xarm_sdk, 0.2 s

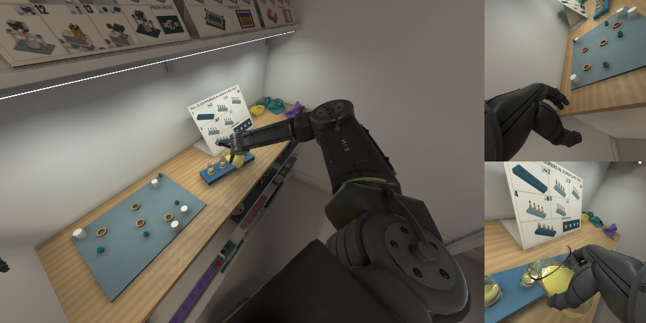R 614 -341 968, 22 18 -96, 63 -77 0, 62, tips 13 4 105, 18 78 106, 4 79 105, -11 79 102, -24 75 92. L 573 448 962, 0 0 -100, -77 64 0, 50, tips 13 -8 105, 20 -71 105, 5 -71 105, -8 -34 56, -18 -33 50. Base. Head -35 44. Camera 122 -47 1484, 59 -42 -69, -57 -82 0
right.set_servo_cartesian([614.0, -340.6, 967.8, 179.7, -16.5, 39.4])
right.set_gripper_position(653)
right.move_thumb(13.3, 3.8, 104.5)
right.move_index(17.8, 77.7, 105.5)
right.move_middle(3.6, 78.8, 105.4)
right.move_ring(-10.8, 78.9, 102.1)
right.move_little(-23.5, 74.7, 91.9)
left.set_servo_cartesian([572.5, 448.2, 961.6, -179.8, 0.0, -130.0])
left.set_gripper_position(532)
left.move_thumb(12.8, -7.5, 104.8)
left.move_index(20.1, -70.5, 105.3)
left.move_middle(4.8, -70.7, 105.3)
left.move_ring(-8.3, -33.6, 55.6)
left.move_little(-18.0, -33.1, 50.0)
base.move(0.0, 0.0, 0.0)
head.move(-35.0, 43.6)

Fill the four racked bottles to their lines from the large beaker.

right.set_servo_cartesian([614.0, -340.5, 968.4, 179.7, -16.5, 39.4])
right.set_gripper_position(496)
right.move_thumb(15.3, 44.8, 95.4)
right.move_index(17.4, 56.0, 104.6)
right.move_middle(3.3, 65.4, 104.3)
right.move_ring(-10.5, 74.0, 102.2)
right.move_little(-23.7, 74.7, 92.3)
left.set_servo_cartesian([572.5, 448.4, 961.6, -179.7, 0.0, -130.0])
left.set_gripper_position(533)
left.move_thumb(12.9, -7.6, 104.8)
left.move_index(20.1, -70.7, 105.3)
left.move_middle(4.7, -70.9, 105.4)
left.move_little(-18.0, -33.1, 49.4)
base.move(0.0, -0.1, 0.0)
head.move(-34.9, 43.6)
